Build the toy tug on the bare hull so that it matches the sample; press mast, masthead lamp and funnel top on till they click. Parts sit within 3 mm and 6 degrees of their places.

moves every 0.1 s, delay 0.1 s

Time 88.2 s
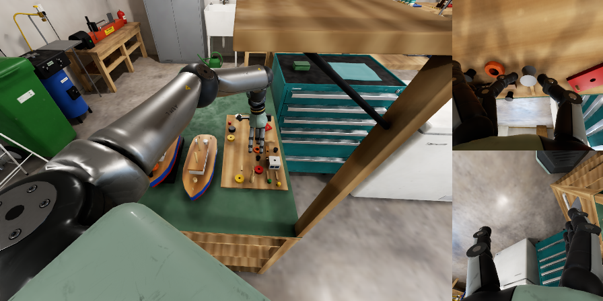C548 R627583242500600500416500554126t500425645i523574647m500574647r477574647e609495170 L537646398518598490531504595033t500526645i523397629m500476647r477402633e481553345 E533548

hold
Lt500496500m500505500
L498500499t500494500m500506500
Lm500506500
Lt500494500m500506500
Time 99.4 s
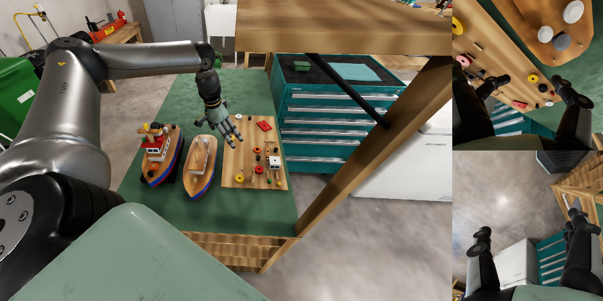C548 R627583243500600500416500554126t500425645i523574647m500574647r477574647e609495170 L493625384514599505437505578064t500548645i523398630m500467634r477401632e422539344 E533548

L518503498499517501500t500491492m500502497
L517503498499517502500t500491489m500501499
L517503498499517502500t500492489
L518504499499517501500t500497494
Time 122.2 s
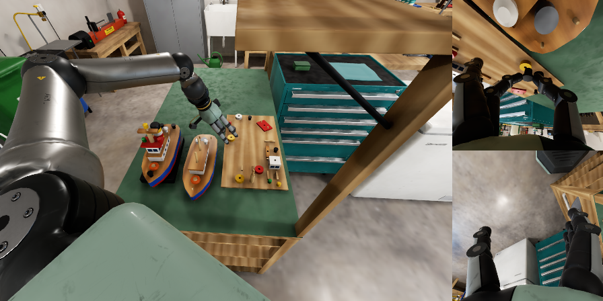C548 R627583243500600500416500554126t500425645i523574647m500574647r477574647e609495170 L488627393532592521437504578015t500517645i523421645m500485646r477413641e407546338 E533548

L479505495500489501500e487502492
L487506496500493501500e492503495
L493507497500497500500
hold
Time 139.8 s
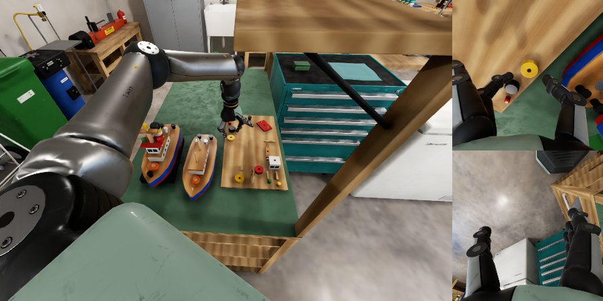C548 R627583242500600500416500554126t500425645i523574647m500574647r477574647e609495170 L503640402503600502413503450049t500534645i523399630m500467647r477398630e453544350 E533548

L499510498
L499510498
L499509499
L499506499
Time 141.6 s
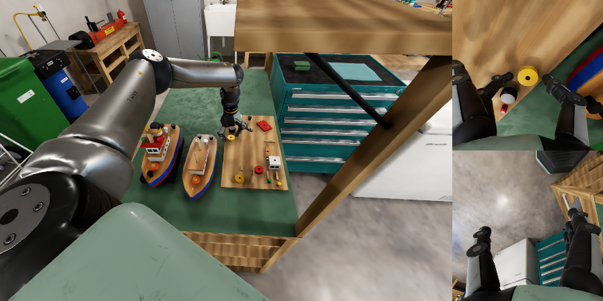C548 R627583242500600500416500554126t500425645i523574647m500574647r477574647e609495170 L503647402503600502413503451049t500534645i523399630m500467647r477398630e453547350 E533548

Lm500506500
Lt500494500m500506500
Lt500494500m500506500
Lt500494500m500506500
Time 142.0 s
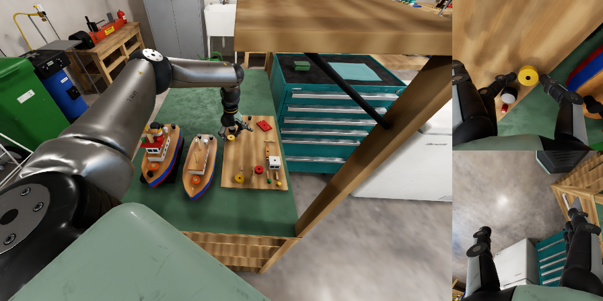C548 R627583242500600500416500554126t500425645i523574647m500574647r477574647e609495170 L503647402503600502413503451037t500528645i523399630m500474647r477398630e453547350 E533548

Lt500494500m500506500
Lt500497499m500504499
Lt500493497i500501501m500510496r500502501
Lt500490496i500504504m500517494r500505504
Lt500489496i500507506m500517494r500506505
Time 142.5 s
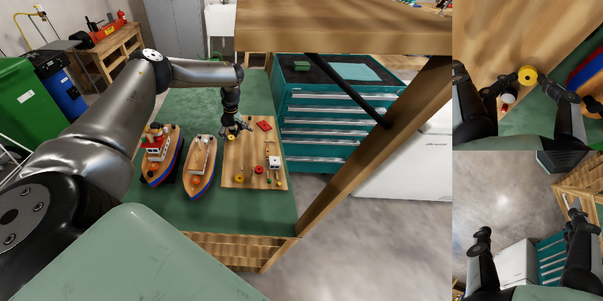C548 R627583242500600500416500554126t500425645i523574647m500574647r477574647e609495170 L503647402503600502413503451031t500525645i523399631m500477647r477398630e453547350 E533548

Lt500489496i500508506m500517494r500506505
Lt500489497i500506505r500506505
Li500506504r500507505
Li500506504r500507505
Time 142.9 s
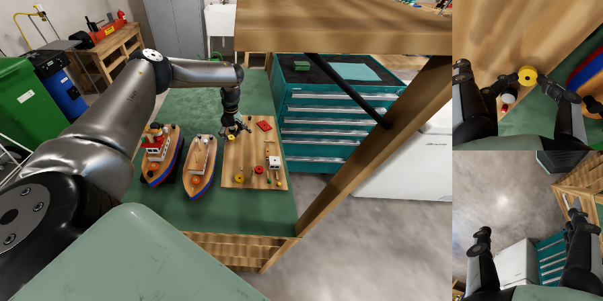C548 R627583242500600500416500554126t500425645i523574647m500574647r477574647e609495170 L503647402503600502413503451030t500524645i523407637m500477647r477405636e453547350 E533548

hold
Li500505503r500505503
hold
hold
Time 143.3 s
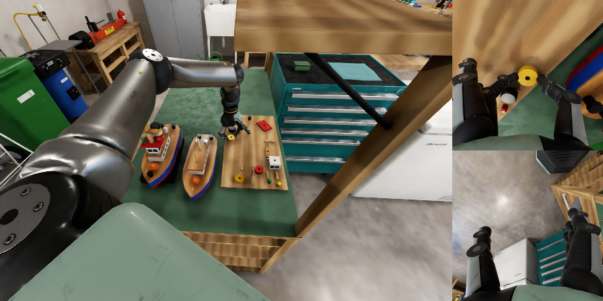C548 R627583242500600500416500554126t500425645i523574647m500574647r477574647e609495170 L503647402503600502413503451030t500525645i523414642m500477646r477414642e453547350 E533548

Li500503501r500502501
L499495499
L498487498i500503501r500503501
L495477494500501500500i500504502
L488467487500503500500i500505502r500503501
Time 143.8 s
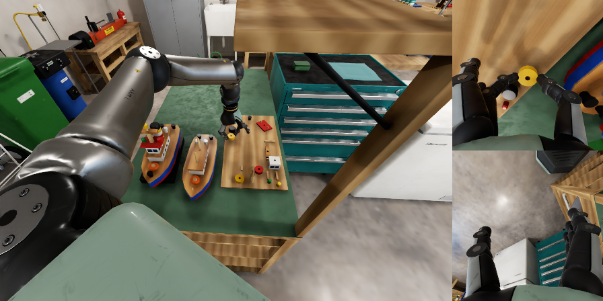C548 R627583242500600500416500554126t500425645i523574647m500574647r477574647e609495170 L502643401503600502413503451030t500525645i523418643m500477646r477417643e452546350 E533548

L481462481500505500500r500504502
L477463476500507501500
L475465473500508501500e467478491
L474466472499508500500e467474488
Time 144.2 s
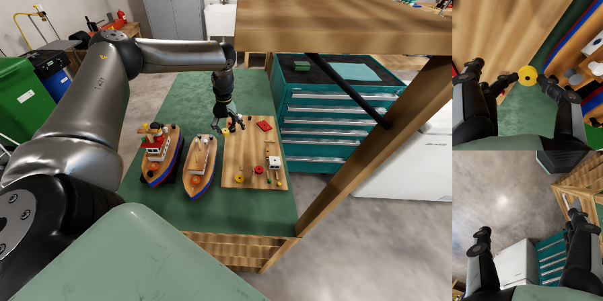C548 R627583242500600500416500554126t500425645i523574647m500574647r477574647e609495170 L494626391503600502408503460030t500524645i523423645m500477646r477421645e435535347 E533548

L473467471499507500500e466478486
L472468470499508501500e466481484
L470471469499509501500e468483483
L470473468499509501500e467488482
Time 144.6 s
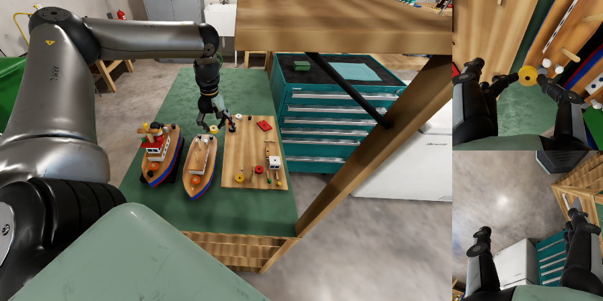C548 R627583242500600500416500554126t500425645i523574647m500574647r477574647e609495170 L482612378503600502404503472030t500524645i523423645m500477646r477422645e418526340 E533548

L472481471499507501500e471492483
L476489475499506500500e476496485
L484497482499505500500
L492504490
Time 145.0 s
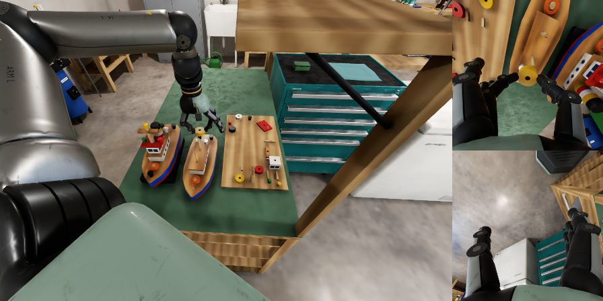C548 R627583243500600500416500554126t500425645i523574647m500574647r477574647e609495171 L473607368504600501402504481030t500524645i523423645m500477646r477422645e408525334 E533548

L497505496
hold
hold
L499499499
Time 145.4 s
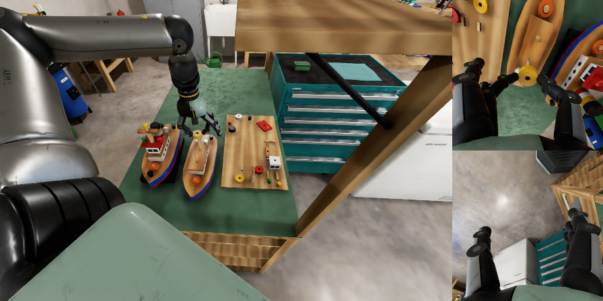C548 R627583243500600500416500554126t500425645i523574647m500574647r477574647e609495170 L471609366503600500402503482030t500524645i523423645m500477646r477422645e406526333 E533548

hold
L499501499
L500503499
L500504499500500499500
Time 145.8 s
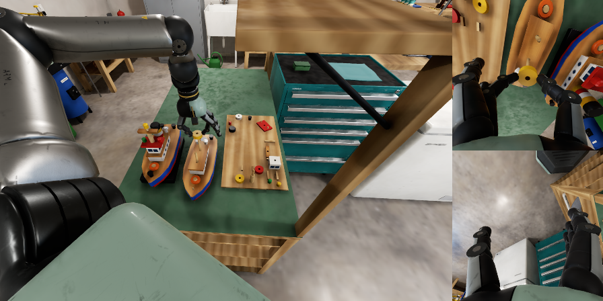C548 R627583243500600500416500554126t500425645i523574647m500574647r477574647e609495171 L471609366503600500402503482030t500524645i523423645m500477646r477422645e406526333 E533548

L500505499
L499505498
L499505498
L499505499
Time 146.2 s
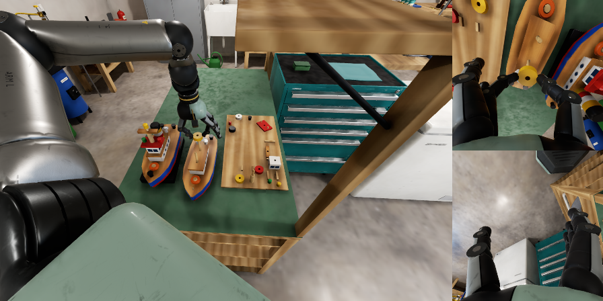C548 R627583243500600500416500554126t500425645i523574647m500574647r477574647e609495170 L471611366504600500402504482030t500524645i523423645m500477646r477422645e406527333 E533548

L500505499
L499504499
hold
L499500499
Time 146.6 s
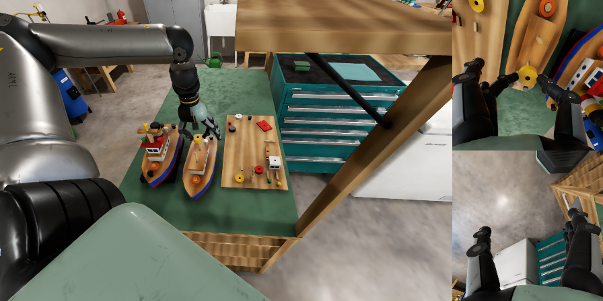C548 R627583243500600500416500554126t500425645i523574647m500574647r477574647e609495170 L471614366504600500402504482029t500524645i523423645m500477646r477422645e405528333 E533548

hold
hold
L499505499
L499511499
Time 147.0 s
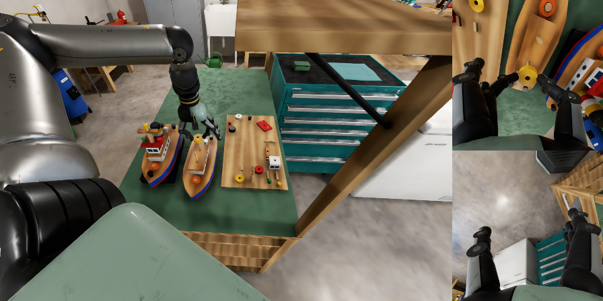C548 R627583243500600500416500554126t500425645i523574647m500574647r477574647e609495170 L471614366504600500402504482029t500524645i523423645m500477646r477422645e405528334 E533548

L500517499
L500522499
L499523499
L499520499e503504503
